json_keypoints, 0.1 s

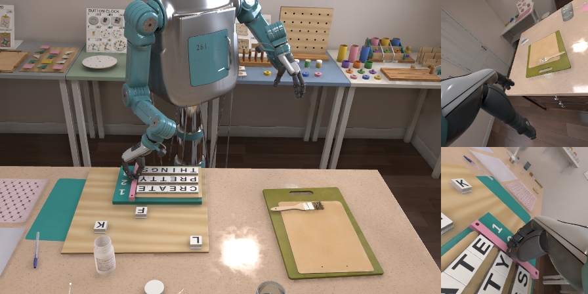R 204 -417 56, 1 0 -100, -63 -77 0, 0, tips 15 40 124, 21 55 126, 4 48 124. L 367 181 289, 0 0 -100, -100 0 0, 96, tips 15 12 123, 21 -106 124, 4 -106 125. Base. Camera 1261 -1027 960, -60 59 -54, 67 74 5
{"right": {"points": [202.2, -416.9, 175.5, 209.9, -409.7, 55.5, 197.3, -425.2, 55.5], "thumb": [15.1, 40.3, 124.1], "index": [21.3, 55.0, 125.7], "middle": [3.8, 48.4, 124.2]}, "left": {"points": [367.4, 181.5, 409.2, 309.4, 181.4, 289.2, 425.4, 181.4, 289.2], "thumb": [15.2, 12.0, 123.1], "index": [21.2, -105.7, 124.2], "middle": [4.1, -106.2, 125.3]}, "base": [0.0, 0.0, 0.000]}

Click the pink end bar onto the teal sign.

{"right": {"points": [202.0, -416.7, 175.5, 208.3, -409.3, 55.5, 195.8, -424.9, 55.5], "thumb": [16.2, 47.7, 121.8], "index": [20.9, 49.1, 123.6], "middle": [3.8, 47.7, 124.0]}, "left": {"points": [368.2, 180.0, 409.6, 310.1, 180.0, 289.6, 426.1, 180.0, 289.6]}, "base": [-0.1, -0.2, 0.000]}
